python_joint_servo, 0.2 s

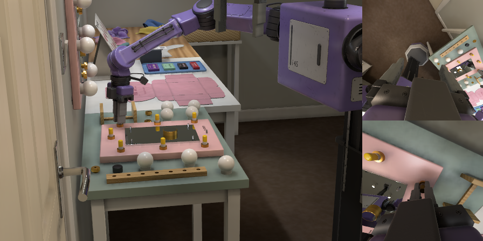R joints 101 63 51 70 -53 -71 2, 545 -504 53, 8 2 -100, 33 -94 1, 14. L joints 154 40 59 99 94 123 -146, 416 182 454, 0 0 -100, 46 -89 1, 94. Torso joints 766. Base. Camera 967 1364 662, -31 -90 -31, -94 33 -2
right.servo_j([1.766, 1.095, 0.891, 1.225, -0.930, -1.236, 0.028])
right.gripper.move(0.014)
left.servo_j([2.684, 0.700, 1.023, 1.724, 1.646, 2.138, -2.547])
left.gripper.move(0.094)
torso.move(0.766)
base.move(0.000, 0.000, 0.000)

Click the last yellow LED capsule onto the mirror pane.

right.servo_j([1.701, 1.052, 0.893, 1.163, -0.900, -1.197, -0.017])
right.gripper.move(0.000)
torso.move(0.765)
